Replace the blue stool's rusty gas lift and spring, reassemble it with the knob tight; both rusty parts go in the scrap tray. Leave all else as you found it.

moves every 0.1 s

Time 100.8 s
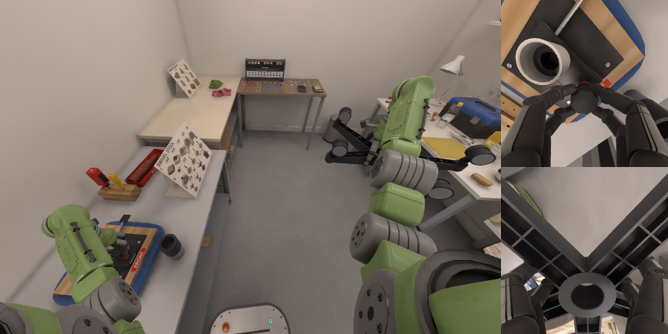C546 R621613377500600500543500590118t517436645i518570644m482546646r482460646e584572311 L367674303500600500572500569022t519519646i518481646m482481646r482518646e425609252

Ri493428494m496425460r497569462 L498500499500441500500
Ri493428494m496425460r497569462 L499500498500448500500
Ri493428494m496425460r497569462 L499500498500469500500
Ri493428494m496425460r497569462
Ri493428494m496425460r497569462
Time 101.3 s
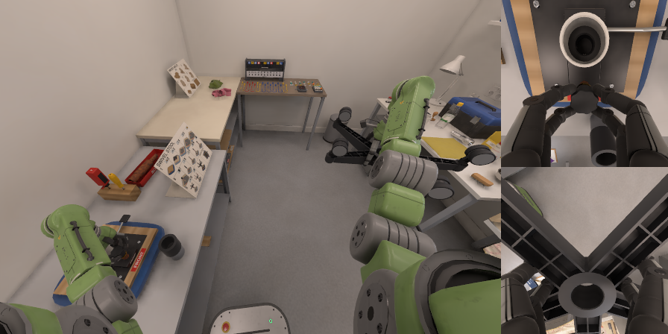C546 R621613377500600500543500590118t517436645i518570644m482546646r482460646e584572311 L367674303500600500510500600022t519519646i518481646m482481646r482518646e425606252

Ri493428494m496425460r497569462
Ri493428494m496425460r497569462 Lt500491496i500514495m500513495r500486494
Ri493428494m496425460r497569462 L499500498500500500500t500498499i500503499m500503499r500496499
Ri493428494m496425460r497569462 Lt500501500i500499500m500499500r500501500
Ri493428494m496425460r497569462 Lt500501500i500499500m500499500r500501500
Ri493428494m496425460r497569462 Lt500502500i500498500m500498500r500501500
Ri493428494m496425460r497569462 L498500499t500502500i500498500m500498500r500502500
Ri493428494m496425460r497569462 Lt499505500i500495500m500494500r500507500
Ri493428494m496425460r497569462 Lt499505500i500494500m500493500r500508499
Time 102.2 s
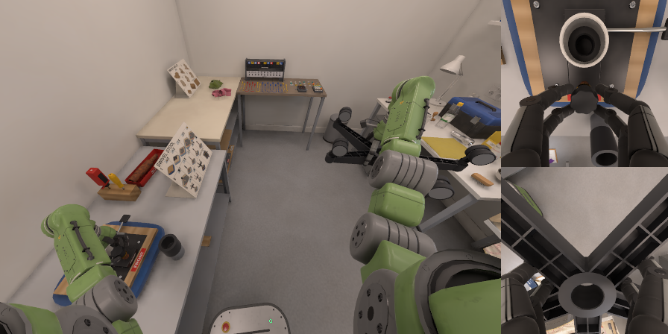C546 R621613377500600500543500590118t517436645i518570644m482546646r482460646e584572311 L367674303500600500510500599033t519524646i518475646m482476646r482524647e425606252

Ri493428494m496425460r497569462 L499500498i500496501r500505500
Ri493428494m496425460r497569462 Li500499500m500498500
Ri493428494m496425460r497569462 L499500498500507500500
Ri493428494m496425460r497569462 L499500498500528500500r500499500
Ri493428494m496425460r497569462 L499500499500548500500
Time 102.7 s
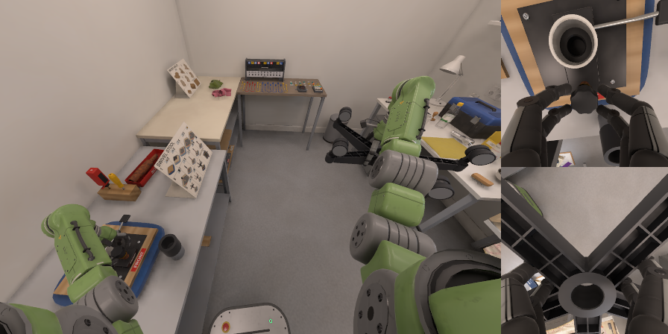C546 R621613377500600500543500590118t517436645i518570644m482546646r482460646e584572311 L367674303500600499527501596038t518527646i518473646m482472646r482528646e425606252

Ri493428494m496425460r497569462 L499500498500557499500
Ri493428494m496425460r497569462 L499500498501559499500
Ri493428494m496425460r497569462 L498500498501559500500
Ri493428494m496425460r497569462 L499500499500559500500
Ri493428494m496425460r497569462 L499500498500559500500
